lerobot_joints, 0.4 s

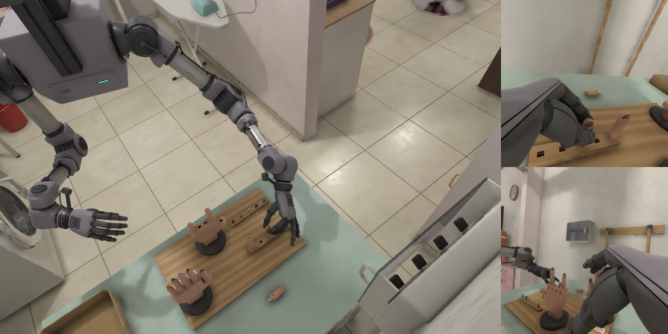R joints -1 -6 116 67 -75 -28, 436 -11 227, -2 79 -61, 67 46 58, 96, tips 15 -12 123, 26 105 124, 5 106 125, -16 106 122, -40 102 103. L joints 10 37 70 84 -43 1, 547 443 85, 25 -70 -67, -94 -34 0, 10, tips 14 -31 126, 21 -55 126, 5 -57 127, -19 -133 108, -44 -122 85. Torso joints 570. Base. Camera 1011 366 1082, -59 7 -80, 26 96 -11
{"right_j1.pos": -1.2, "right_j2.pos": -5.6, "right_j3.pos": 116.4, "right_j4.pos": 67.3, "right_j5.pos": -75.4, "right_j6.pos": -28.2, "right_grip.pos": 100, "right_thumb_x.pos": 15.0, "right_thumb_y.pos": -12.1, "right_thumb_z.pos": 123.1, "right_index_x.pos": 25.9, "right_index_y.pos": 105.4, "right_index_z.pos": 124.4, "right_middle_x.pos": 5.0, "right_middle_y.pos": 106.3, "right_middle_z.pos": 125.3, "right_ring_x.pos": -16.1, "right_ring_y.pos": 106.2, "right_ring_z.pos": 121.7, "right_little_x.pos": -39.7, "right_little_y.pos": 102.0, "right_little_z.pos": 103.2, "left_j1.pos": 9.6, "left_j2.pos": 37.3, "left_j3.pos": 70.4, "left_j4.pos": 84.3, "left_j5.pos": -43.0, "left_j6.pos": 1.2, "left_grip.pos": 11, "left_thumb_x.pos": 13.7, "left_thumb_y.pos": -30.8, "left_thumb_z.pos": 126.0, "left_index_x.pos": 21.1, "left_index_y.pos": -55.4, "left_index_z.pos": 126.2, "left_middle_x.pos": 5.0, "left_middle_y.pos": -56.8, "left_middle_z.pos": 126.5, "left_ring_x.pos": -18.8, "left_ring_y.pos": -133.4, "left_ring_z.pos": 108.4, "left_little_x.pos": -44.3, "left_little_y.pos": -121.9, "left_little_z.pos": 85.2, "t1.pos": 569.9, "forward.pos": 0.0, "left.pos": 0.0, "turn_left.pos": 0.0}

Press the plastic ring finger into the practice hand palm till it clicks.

{"right_j1.pos": -1.2, "right_j2.pos": -5.6, "right_j3.pos": 116.4, "right_j4.pos": 67.3, "right_j5.pos": -75.4, "right_j6.pos": -28.2, "right_grip.pos": 100, "right_thumb_x.pos": 15.0, "right_thumb_y.pos": -12.0, "right_thumb_z.pos": 123.1, "right_index_x.pos": 25.9, "right_index_y.pos": 105.4, "right_index_z.pos": 124.4, "right_middle_x.pos": 5.0, "right_middle_y.pos": 106.3, "right_middle_z.pos": 125.3, "right_ring_x.pos": -16.1, "right_ring_y.pos": 106.2, "right_ring_z.pos": 121.8, "right_little_x.pos": -39.7, "right_little_y.pos": 102.0, "right_little_z.pos": 103.2, "left_j1.pos": 6.5, "left_j2.pos": 39.1, "left_j3.pos": 78.3, "left_j4.pos": 80.3, "left_j5.pos": -42.4, "left_j6.pos": 9.6, "left_grip.pos": 0, "left_thumb_x.pos": 16.8, "left_thumb_y.pos": -61.5, "left_thumb_z.pos": 115.0, "left_index_x.pos": 20.4, "left_index_y.pos": -43.9, "left_index_z.pos": 121.8, "left_middle_x.pos": 5.0, "left_middle_y.pos": -39.6, "left_middle_z.pos": 117.0, "left_ring_x.pos": -19.0, "left_ring_y.pos": -133.4, "left_ring_z.pos": 108.7, "left_little_x.pos": -44.6, "left_little_y.pos": -122.4, "left_little_z.pos": 85.0, "t1.pos": 569.9, "forward.pos": 0.0, "left.pos": 0.0, "turn_left.pos": 0.0}
